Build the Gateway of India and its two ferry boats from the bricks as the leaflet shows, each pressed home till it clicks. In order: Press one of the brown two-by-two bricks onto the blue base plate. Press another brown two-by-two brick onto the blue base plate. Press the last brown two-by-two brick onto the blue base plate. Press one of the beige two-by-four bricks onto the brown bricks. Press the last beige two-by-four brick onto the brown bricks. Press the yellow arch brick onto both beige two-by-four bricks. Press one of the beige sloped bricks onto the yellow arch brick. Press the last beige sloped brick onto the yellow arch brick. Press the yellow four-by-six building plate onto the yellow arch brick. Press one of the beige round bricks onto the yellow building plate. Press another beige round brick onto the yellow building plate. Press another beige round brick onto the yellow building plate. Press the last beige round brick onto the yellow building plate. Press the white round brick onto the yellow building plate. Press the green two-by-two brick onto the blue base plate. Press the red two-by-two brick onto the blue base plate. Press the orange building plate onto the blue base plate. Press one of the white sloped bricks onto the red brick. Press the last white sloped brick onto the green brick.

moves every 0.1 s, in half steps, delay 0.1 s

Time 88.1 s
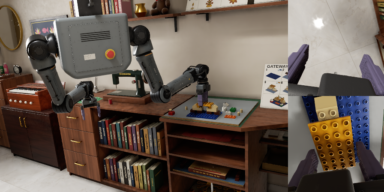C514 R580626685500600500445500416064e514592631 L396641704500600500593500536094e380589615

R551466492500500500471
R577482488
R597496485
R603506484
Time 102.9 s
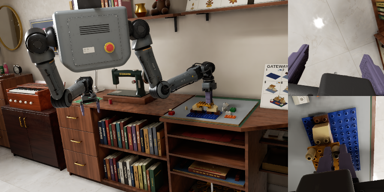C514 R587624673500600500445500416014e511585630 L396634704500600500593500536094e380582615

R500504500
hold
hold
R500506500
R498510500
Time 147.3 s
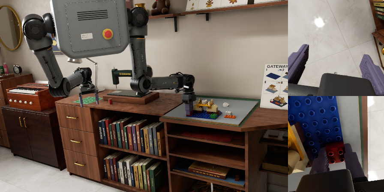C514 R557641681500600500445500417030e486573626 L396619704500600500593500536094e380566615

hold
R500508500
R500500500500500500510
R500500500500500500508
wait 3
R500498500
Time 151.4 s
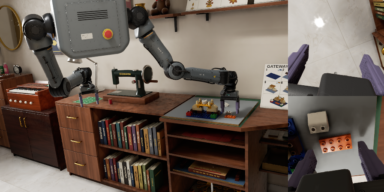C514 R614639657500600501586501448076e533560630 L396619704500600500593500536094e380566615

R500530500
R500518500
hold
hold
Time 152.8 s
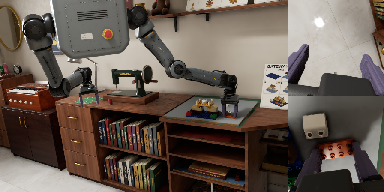C514 R614643657500600500586500449057e535560630 L396619704500600500593500536094e380566615

Re487508511
Re486508513
R500498500
R500482500e485508509
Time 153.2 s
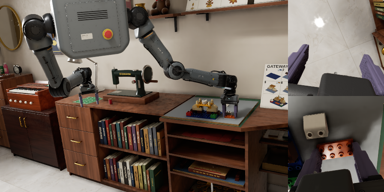C514 R614643657500600501586501449057e532561633 L396619704500600500593500536094e380567615

R500462498
R489450503
R476444506
R456442510498502500500
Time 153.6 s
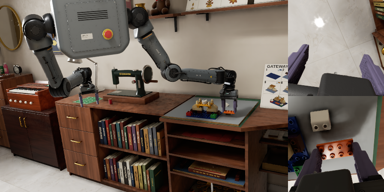C514 R612633658500600501586500449057e526564634 L396619704500600500593500536094e380567615

R438438516
R425440518500502502500
R417446520
R410470521500502502500
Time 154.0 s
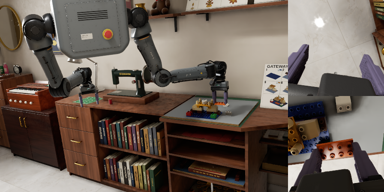C514 R596619662501600500585500447057e510570635 L396619704500600500593500536094e380567615

R406500522500504502500
R415534520
R432562516
R450568512500502500500
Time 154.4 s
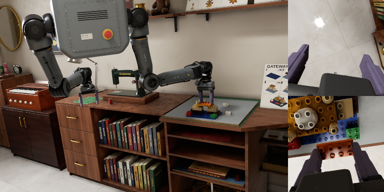C514 R578625666500600500584500446057e495573631 L396619704500600500593500536094e380567615

R463560509
R479548511
R494536515
R509522521
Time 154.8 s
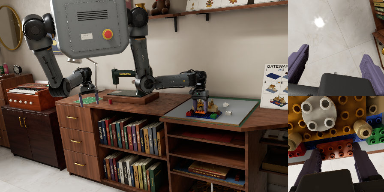C514 R573637669500600500584500445057e493573628 L396619704500600500593500536094e380567615

R516512525
R510508517
R504506507
R500506500
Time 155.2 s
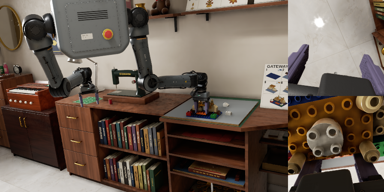C514 R575639672500600500584500445057e496573629 L396619704500600500593500536094e380567615

hold
R500502500
hold
hold
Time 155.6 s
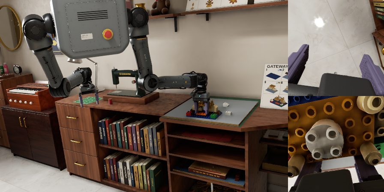C514 R575640672500600500584500445057e496573629 L396619704500600500593500536094e380567615

R501502502
R501504504
R501506504
R501508502
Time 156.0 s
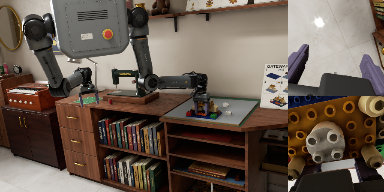C514 R575640673500600500584500445057e497573630 L396619704500600500593500536094e380567615

R500512500
R500514500
R500522500
R500530500
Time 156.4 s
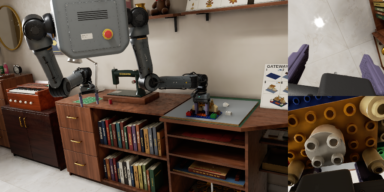C514 R575642673499600500584500445057e498573630 L396619704500600500593500536094e380566615

R500526500
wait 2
R499514498
R499502498500500498510
R500500498500500498505
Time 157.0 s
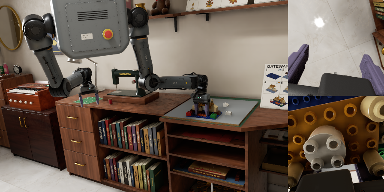C514 R575642673500600500584500445057e497573630 L396619704500600500593500536094e380567615

R500500498
R500500498500500500500
R500496498
R500478500
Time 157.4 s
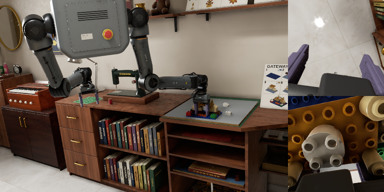C514 R575641672500600500584500445062e497573630 L396619704500600500593500536094e380567615

R500460500
R500470500
hold
R500500500500500500482
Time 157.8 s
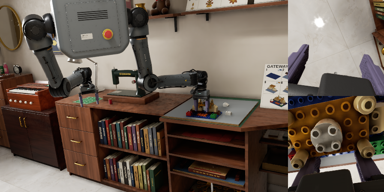C514 R575636672500600500584500445062e496573630 L396619704500600500593500536094e380567615

R500482500
R500456500
R500442500e496500499
R500440500
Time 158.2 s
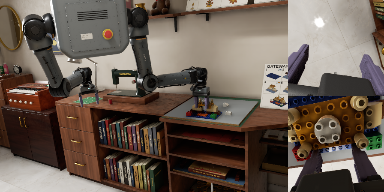C514 R575627672500600500584500445044e495573630 L396619704500600500593500536094e380567615

R505442505500496500500
R516446512500488500500
R537454532500468500500
R561462552500448500500
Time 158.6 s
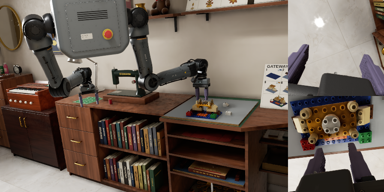C514 R579616676500600500590500456044e500572634 L396619704500600500593500536094e380567615

R575466564500438500500
R578466567500434500500
R578466567500432500500
R577468565500434500500
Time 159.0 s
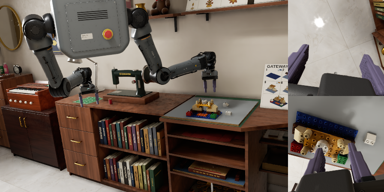C514 R596608690499600500600501505044e519565647 L396619704500600500593500536094e380567615

R577466565500434498500
R578466567500434498500
R576468566500436500500
R575468564502436500500
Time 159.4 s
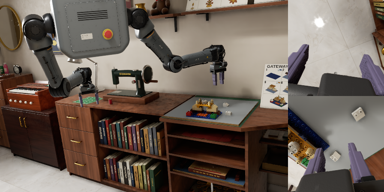C514 R614601705500600499584501554044e539549657 L396619704500600500593500536094e380567615

R565472555502444499500
R549478543500458498500
R527488523500476500500
R511496507
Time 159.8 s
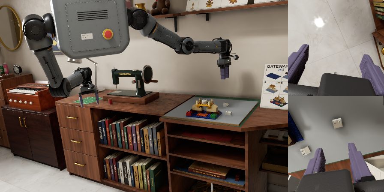C514 R625596714500600499562501578044e554529663 L396619704500600500593500536094e380567615

hold
hold
hold
hold
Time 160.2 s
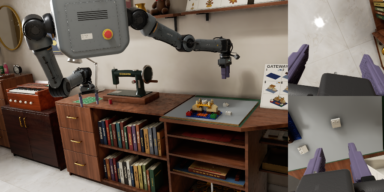C514 R625596714500600500562501578044e554529663 L396619704500600500593500536094e380567615

R500502500 L500502500
R500510500e498510500 L500508500e498508500
R500520500e498524500 L500520500e498522500
R500532500e500536498 L500532500e500534500
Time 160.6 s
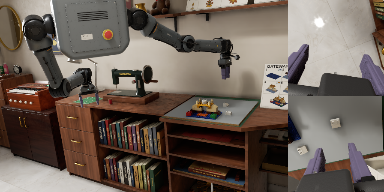C514 R625598714500600500562500578044e554531663 L396621704500600500593500536094e380569615

R500542500e500540498 L500542500e500540500
R500550500e502538500 L500550500e500542500
R500550500e502538499 L500550500e500542500
R500546500e500542500 L500546500e500542500
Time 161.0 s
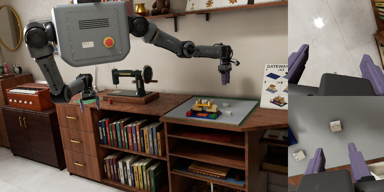C514 R625609714500600500562500578044e554540663 L396632704500600500593500536094e380578615

R500542500e498542500 L500542500e500542500
R500540502e500542500 L500540500e500540500
R500540500e500542498 L500540500e500540500
R500540500e500542498 L500538500e500540498
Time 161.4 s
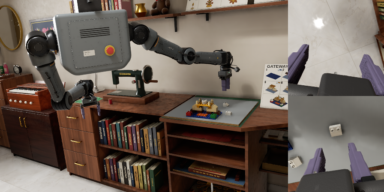C514 R625618714500600500562500578044e554549663 L396641704500600500593500536094e380587615

R500540500e500542498 L500538500e500540498
R500540500e500540500 L500540500e500540500
R500540500e500540498 L500542500e500540500
R500538500e500542498 L500538500e500540500
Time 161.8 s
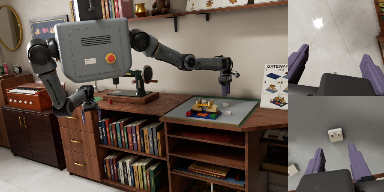C514 R625628714500600500562500578044e554558663 L396650704500600500593500536094e380596615

R500540500e500542498 L500538500e500540500
R500538500e500542500 L500538500e500540500
R500528500e498544500 L500530500e500540500
R500516500e498530500 L500516500e500526500
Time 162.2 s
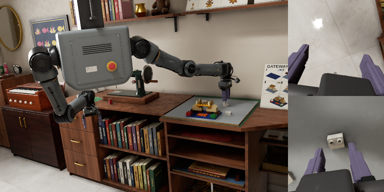C514 R625635714500600500562501578044e554568663 L396658704500600500593500536094e380606615

Re500510498 L500504500
hold
hold
R500500500
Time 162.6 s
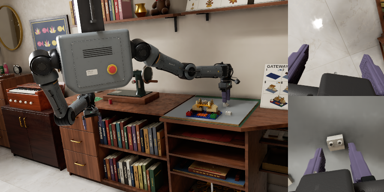C514 R625636714500600500562500578044e554569663 L396659704500600500593500536094e380607615

hold
R500506502
R500520502500498500500
R498530501
R498532500
